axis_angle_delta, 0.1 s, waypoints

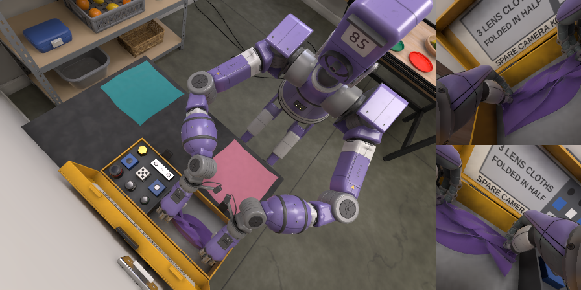R 708 -85 834, 19 0 -98, 98 1 19, 0, tips 16 48 123, 20 62 125, 5 60 126, -13 56 122. L 709 85 834, 20 -1 -98, -98 0 -20, 0, tips 15 -49 124, 22 -64 125, 3 -62 126, -12 -56 122. Base. Camera 801 -24 1663, -44 -13 -89, -64 74 21

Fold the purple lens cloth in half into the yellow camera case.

right position: 0.6 0.0 -0.4; rotation: 0.06 -0.99 -0.11 0.5; gripper: 0.1; thumb: 0.3 2.7 -1.6; index: 0.0 -1.6 -0.6; middle: 0.0 -1.0 -0.4; ring: 0.0 0.0 0.0
left position: 0.4 0.1 -0.4; rotation: 0.08 -0.99 0.13 0.4; thumb: 0.4 -3.0 -1.6; index: -0.1 1.5 -0.5; middle: 0.1 1.4 -0.6; ring: 0.0 0.0 0.0
base: 0.1 0.0 0.0
